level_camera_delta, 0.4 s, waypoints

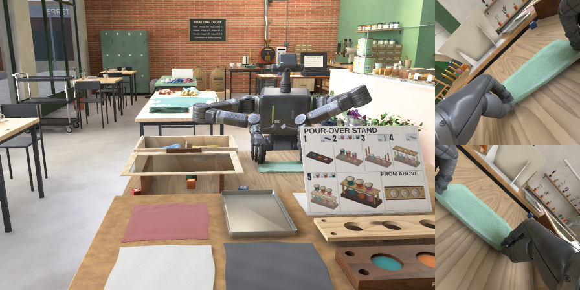R 221 563 1801, 0 97 -24, 11 -24 -96, 0, tips 14 39 124, 21 51 126, 3 50 126, -13 47 121, -28 48 110. L 425 563 1802, -1 97 -24, 9 24 97, 0, tips 15 -36 125, 21 -52 126, 5 -51 126, -13 -47 122, -28 -49 109. Base. Camera 1391, 0 26 97, 100 0 0

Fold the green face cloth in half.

R499502502500500500500t506539478i497477488m502489494r500502501l500502500 L501502502500500500500t505461479i498521490m500512493r500498500l500499500 B500500500
